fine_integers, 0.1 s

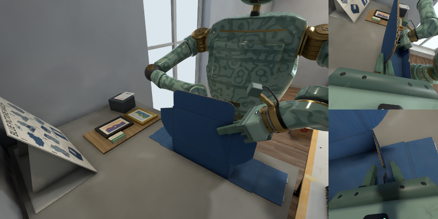R 445 -111 24, 58 -1 -82, -2 -100 -1, 40. L 520 76 192, -2 -81 -58, -100 2 0, 3. Base. Camera 915 194 474, -67 -57 -48, -62 78 -5
44459,-11084,2425,-29941,403,-9488,3969,52041,7611,19197,16272,-16637,8401,254,0,0,0

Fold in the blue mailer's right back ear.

45029,-11143,1919,-29898,384,-9655,3970,51991,7602,18924,16254,-16598,8272,0,-11,-4,-1
